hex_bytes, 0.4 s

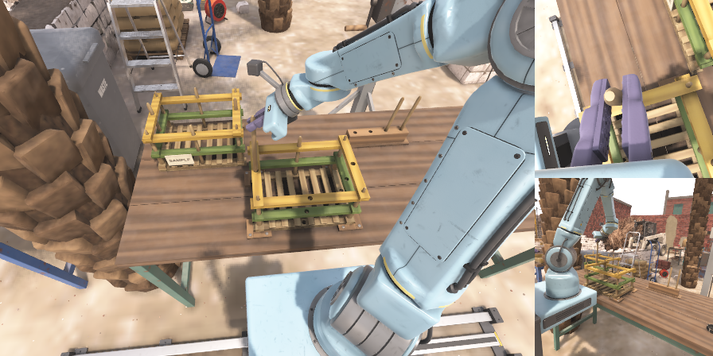R -33 402 444, -76 64 6, 7 -1 100, 10. Base. Head -6 54. Camera 756, 0 81 58, 100 0 0

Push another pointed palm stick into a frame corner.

6317FA988800800800FFF800800800800800
